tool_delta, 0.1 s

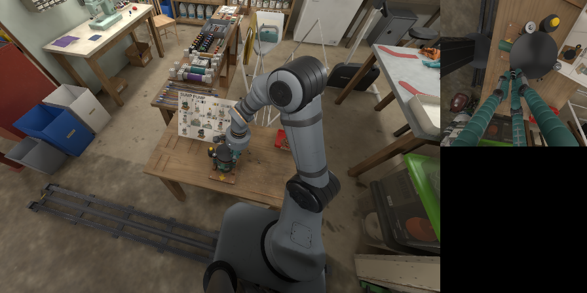R 73 700 387, 0 100 -1, -73 1 69, 15. Base. Head 15 57. Camera 915, 0 84 54, 100 0 0

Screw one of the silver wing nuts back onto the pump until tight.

R498499500500500559486 B500500500
